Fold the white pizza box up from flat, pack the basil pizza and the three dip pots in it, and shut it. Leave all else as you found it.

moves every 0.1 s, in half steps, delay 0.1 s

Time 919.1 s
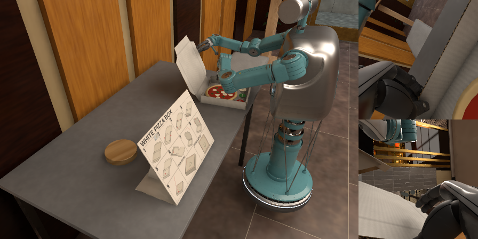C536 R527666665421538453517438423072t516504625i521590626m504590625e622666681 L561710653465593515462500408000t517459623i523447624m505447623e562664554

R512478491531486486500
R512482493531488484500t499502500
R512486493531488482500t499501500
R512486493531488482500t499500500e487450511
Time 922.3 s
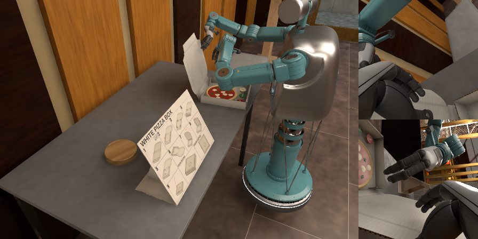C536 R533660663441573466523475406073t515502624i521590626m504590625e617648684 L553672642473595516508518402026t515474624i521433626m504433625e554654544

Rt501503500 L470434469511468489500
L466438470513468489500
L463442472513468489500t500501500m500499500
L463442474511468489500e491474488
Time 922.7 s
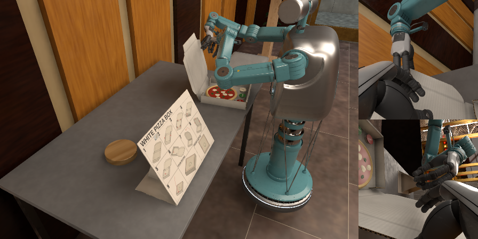C536 R533660663441573466523475406072t515503625i521590626m504590625e617648684 L545657635477595519536527411026t515474624i521433626m504433625e552650540

Rt500501500 L459444474511468489500t500503500i500498500m500498500
L457448474511468489500t500502500m500498500
L455452476513468489500t500504500i500496500m500496500
L451454476513468489500m500497500
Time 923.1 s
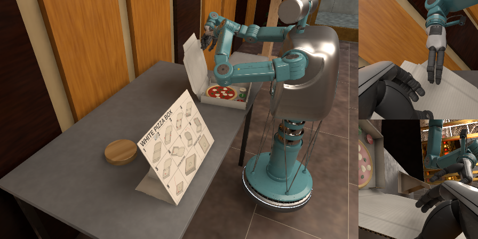C536 R533660663441573466523475406072t515503625i521590626m504590625e617648684 L538646630480595522555530422030t515476624i521431626m504431625e551645538

L447456477513468489500t500504500i500496500m500496500
L445460479511468489500
L445460479511470489500t500504500i500496500m500496500
L445460479513470489500
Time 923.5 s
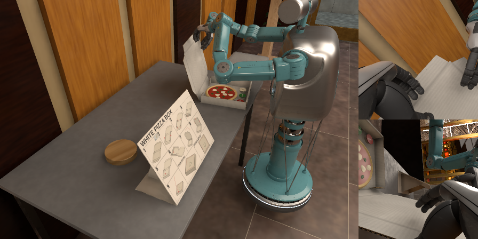C536 R533660663441573466523475406072t515503625i521590626m504590625e617648684 L525636625482594528576531443038t515480624i521427626m504426625e550640538

L443462479513468489500t500504500i500496500m500496500
L443462481513468489500
Rt501501500 L455472484510474492500
L478486491
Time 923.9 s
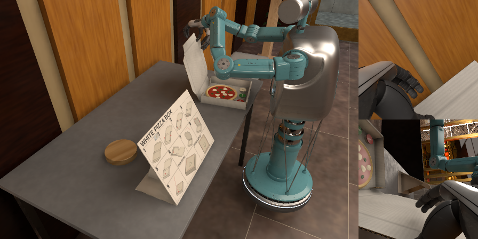C536 R533660663441573466523475406072t515503625i521590626m504590625e617648684 L514628621483593533589529465046t515483624i521423626m504422626e550636539

hold
Rt500500499
hold
L496514504500498500500t501497500i500502500m500501500
L490542508500498498500t501493499i500504499m500503499
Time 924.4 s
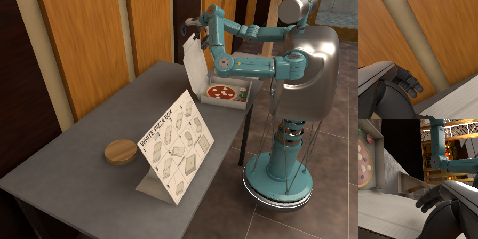C536 R533660663441573466523475406073t515503624i521590626m504590625e617648684 L512627620483593533591528469047t515484624i521422626m504422626e550636540

L489556513500498498500t500496500i500504500m500505500
Rt500501501 L491550512t500493499i500505499m500503499e502522498
L495536512t500500501i500501500m500501500e502516498
L494526508t500499500i500501500m500501500e500512500
